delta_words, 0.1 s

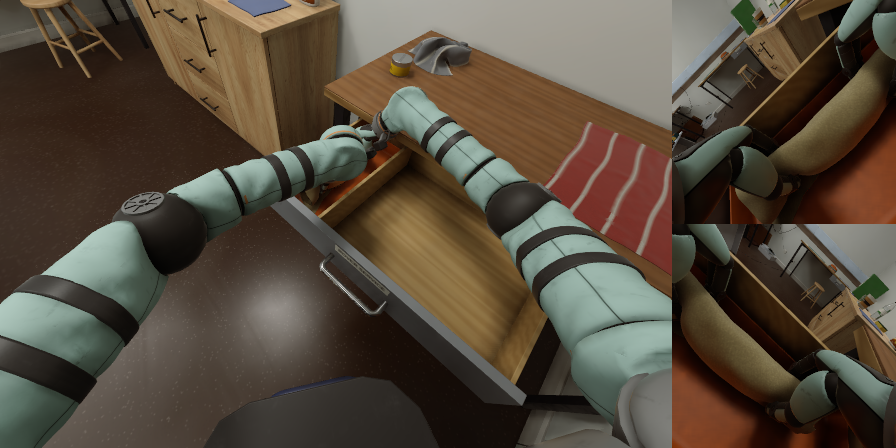R 85 495 519, 1 99 -10, -71 8 70, 13, tips 12 27 105, 18 52 105, 3 53 106. L -16 495 415, 10 99 -1, 71 -8 -70, 10, tips 12 -30 105, 18 -52 105, 4 -53 105. Base. Head -12 43. Camera 522, 4 84 53, 100 -5 0

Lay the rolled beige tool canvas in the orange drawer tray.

R down 2 tipleft 1 close 4t501502500i500498500m500498499 L down 2 tipleft 1 close 3t501498499i500501500m500501499 B500500500
